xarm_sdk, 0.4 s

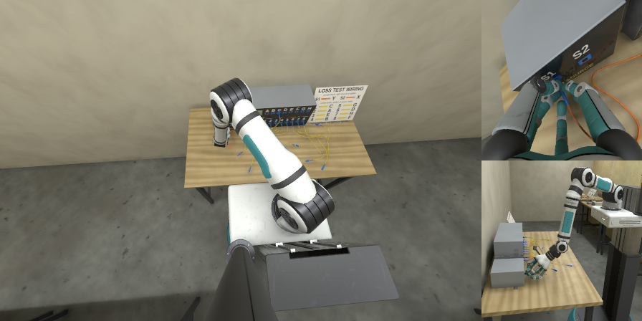R 648 253 53, 75 -1 -66, -66 2 -75, 30, tips 0 -13 146, 10 0 147, 17 22 141, -16 22 141, -10 0 147. Base. Camera 3 185 950, 41 -3 -91, -8 -100 0
arm.set_servo_cartesian([648.5, 253.3, 52.9, -131.2, 0.4, -91.0])
arm.set_gripper_position(161)
arm.move_thumb(0.0, -13.3, 146.3)
arm.move_index(9.7, 0.0, 147.2)
arm.move_middle(17.0, 22.3, 141.1)
arm.move_ring(-16.2, 22.3, 141.1)
arm.move_little(-9.5, -0.2, 147.1)
base.move(0.0, 0.0, 0.0)

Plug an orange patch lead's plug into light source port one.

arm.set_servo_cartesian([654.0, 253.1, 53.1, -122.2, 0.3, -90.9])
arm.set_gripper_position(147)
arm.move_thumb(0.0, -9.5, 144.4)
arm.move_index(2.0, -1.1, 143.5)
arm.move_middle(17.1, 22.2, 141.1)
arm.move_ring(-16.1, 22.3, 141.1)
arm.move_little(-1.9, -1.2, 143.4)
